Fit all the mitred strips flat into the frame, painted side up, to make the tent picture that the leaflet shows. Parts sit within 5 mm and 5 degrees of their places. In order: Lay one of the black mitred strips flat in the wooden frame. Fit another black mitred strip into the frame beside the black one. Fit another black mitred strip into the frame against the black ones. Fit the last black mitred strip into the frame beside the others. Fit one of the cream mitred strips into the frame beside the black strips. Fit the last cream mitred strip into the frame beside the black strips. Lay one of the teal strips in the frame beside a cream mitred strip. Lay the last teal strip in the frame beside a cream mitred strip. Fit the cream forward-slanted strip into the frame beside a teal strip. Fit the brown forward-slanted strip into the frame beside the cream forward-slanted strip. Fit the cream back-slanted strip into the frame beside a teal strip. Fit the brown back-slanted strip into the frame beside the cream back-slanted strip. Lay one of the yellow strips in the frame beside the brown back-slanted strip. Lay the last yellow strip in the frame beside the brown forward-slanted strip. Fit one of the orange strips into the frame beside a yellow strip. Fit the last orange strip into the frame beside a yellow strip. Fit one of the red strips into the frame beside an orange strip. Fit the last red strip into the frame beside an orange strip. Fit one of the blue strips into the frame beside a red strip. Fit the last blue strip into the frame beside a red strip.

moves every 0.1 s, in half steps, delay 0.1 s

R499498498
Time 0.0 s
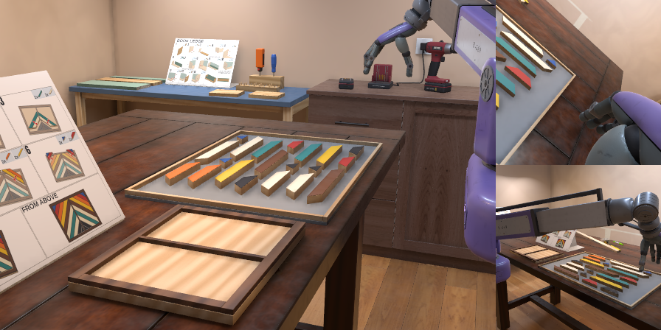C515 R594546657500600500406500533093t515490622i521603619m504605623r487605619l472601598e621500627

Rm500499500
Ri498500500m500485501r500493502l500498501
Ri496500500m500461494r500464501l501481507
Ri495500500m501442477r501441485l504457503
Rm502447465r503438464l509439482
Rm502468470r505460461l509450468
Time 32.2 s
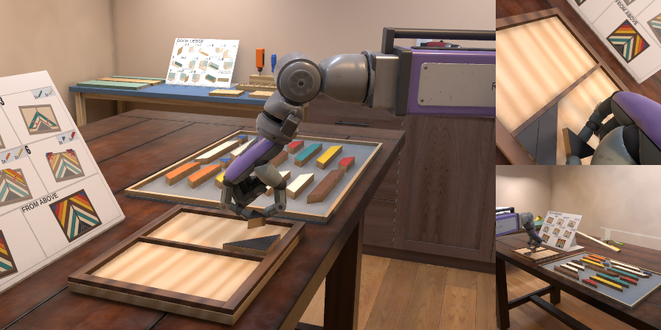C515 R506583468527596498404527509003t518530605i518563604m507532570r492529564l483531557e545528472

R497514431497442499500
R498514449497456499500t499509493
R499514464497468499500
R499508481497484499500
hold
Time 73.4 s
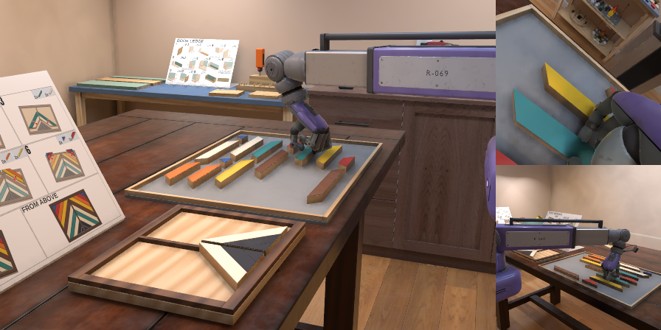C515 R538593615481598507591520465005t518529605i519563604m506534583r492531575l483531567e539537601

R501468497500498500500m500499496r500499496l501499496
R498466484500492500500m501499496r500499496l501500496
R493466466500484500500m501499496r500499496
R486472441501472502500m500499496r500499496l500500498
R480478422501464502500m500499496r500499496l500500498
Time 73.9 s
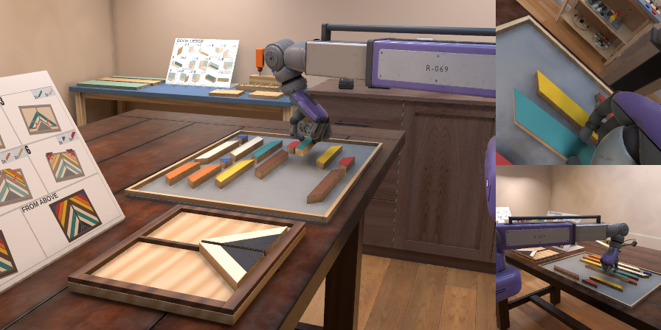C515 R538587613480598506592521468003t518529606i519562604m507532578r492529570l484530560e539530597

R474486399501454502500
R468492386501446502500t500509494m500500497r500500496l500501499
R467498377501440502500
R466498374499440503500
R467498376499442503500m500501498r500500497
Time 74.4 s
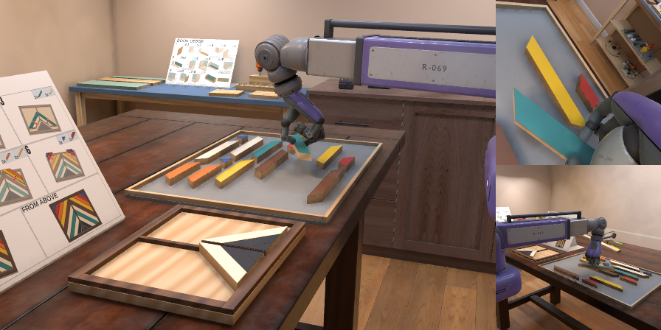C515 R530583587478598498597522510002t518530606i519563604m507531572r492529566l483531557e536528568

R466498374496440501500
R467498376498440501500
R467498376497440503500
R466498374497440503500
R467498376497442503500
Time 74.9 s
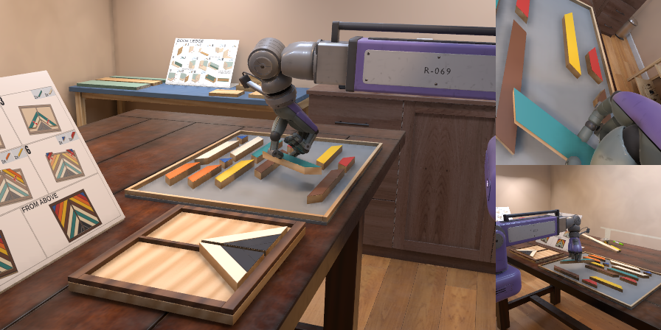C515 R521583555481597487579523557003t518530606i519563604m507532570r492528564l483531557e535528536

R464500374496440501500
R464500374496440501500
R464500374496440501500t500509493i501493497
R464498374494440502500
R464498374494440502500
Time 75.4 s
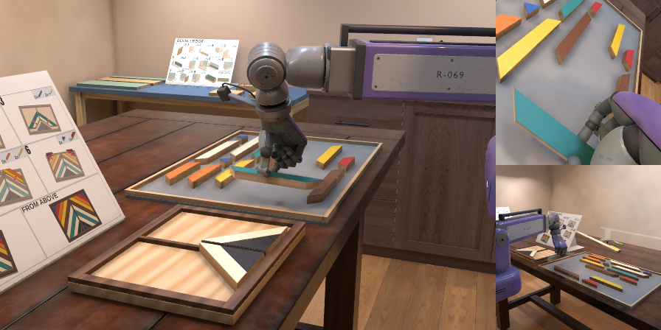C515 R513583526489597479545524586003t518530606i519563604m507532570r492528564l483531557e534528508

R463498377494442502500
R463500377496442501500
R463502377496442501500
R468506390496448501500
R473508408496456500500
